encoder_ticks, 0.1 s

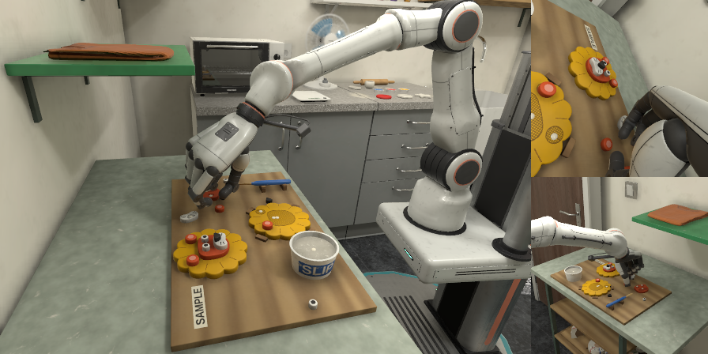R joints -6 12 100 16 36 -71, 697 121 29, 20 -17 -96, 71 71 2, 11, tips 24 44 155, 25 90 157, 9 61 105, -14 57 94, -30 56 85. Torso joints 326. Base. Camera 664 759 391, -11 -90 -43, -99 11 4
1976,2186,3190,2235,2456,1244,11,24,44,155,25,90,157,9,61,105,-14,57,94,-30,56,85,326,0,0,2048

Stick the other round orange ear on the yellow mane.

1969,2186,3198,2236,2452,1253,11,24,44,155,24,90,157,9,62,105,-14,57,94,-30,56,84,326,0,0,2048
